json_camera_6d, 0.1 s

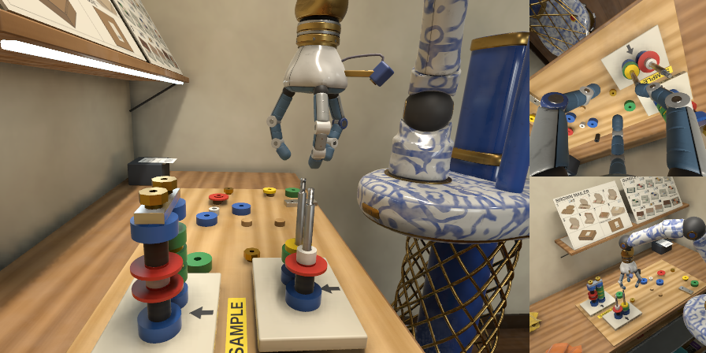R 66 -34 470, -4 97 24, -82 10 -57, 58, tips 0 -37 147, 32 18 147, -32 18 146. Base. Camera 300, 4 -97 -25
{"arm": {"position": [0.066, -0.034, 0.470], "rotation": [0.573, 0.220, -0.789, -0.818, 0.103, -0.565], "gripper": 0.058, "thumb": [0.000, -0.037, 0.147], "index": [0.032, 0.018, 0.147], "middle": [-0.032, 0.018, 0.146]}, "base": [0.000, 0.000, 0.000]}

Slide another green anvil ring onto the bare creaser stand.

{"arm": {"position": [0.070, -0.036, 0.526], "rotation": [0.580, 0.221, -0.784, -0.814, 0.114, -0.570], "gripper": 0.058, "thumb": [0.000, -0.037, 0.147], "index": [0.032, 0.018, 0.147], "middle": [-0.032, 0.018, 0.146]}, "base": [0.000, 0.000, 0.000]}
